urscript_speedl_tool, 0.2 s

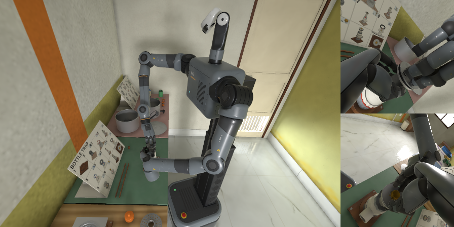R -98 712 745, 0 100 1, 36 1 -93, 32, tips 16 22 124, 26 71 124, 6 71 125, -13 40 66. L -100 766 743, 37 17 92, 92 -20 -33, 13, tips 16 -25 123, 25 -65 124, 6 -45 63, -14 -43 57. Base. Camera 930, 2 54 84, 100 -4 0

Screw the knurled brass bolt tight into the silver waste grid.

speedl(in_tool([-0.001, 0.002, -0.005, 0.02, 0.00, -1.97]), a=5) # right
rq_move(170) # right
set_thumb([0.001, 0.007, 0.000]) # right
set_index([0.000, 0.000, 0.000]) # right
set_middle([0.000, 0.000, 0.000]) # right
set_ring([0.000, 0.000, 0.000]) # right
speedl(in_tool([0.000, 0.000, 0.000, 0.00, 0.00, 0.00]), a=5) # left
rq_move(255) # left
set_thumb([0.000, 0.000, 0.000]) # left
set_index([0.000, 0.000, 0.000]) # left
set_middle([0.000, 0.000, 0.000]) # left
set_ring([0.000, 0.000, 0.000]) # left
set_base([0.000, 0.000, 0.00])
